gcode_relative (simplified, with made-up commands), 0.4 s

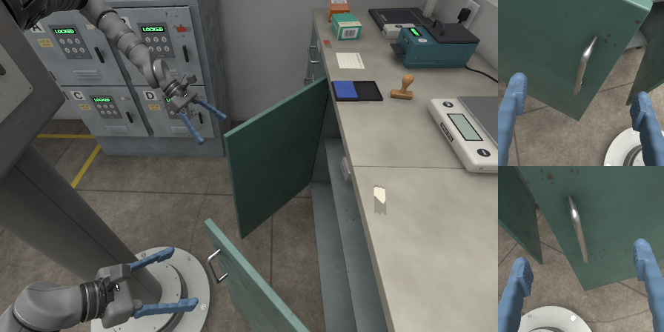R 325 -134 743, 67 42 -62, 53 -85 0, 121. L 360 363 759, 65 -37 -66, -49 -87 0, 124. Camera 512 -341 1342, -3 67 -74, 100 -1 -5

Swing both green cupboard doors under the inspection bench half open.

T1 G91 G1 X-0.1 Y0.2 Z0.7 A0.0 B0.0 C0.0 S124.0
T2 G91 G1 X-0.1 Y0.0 Z0.0
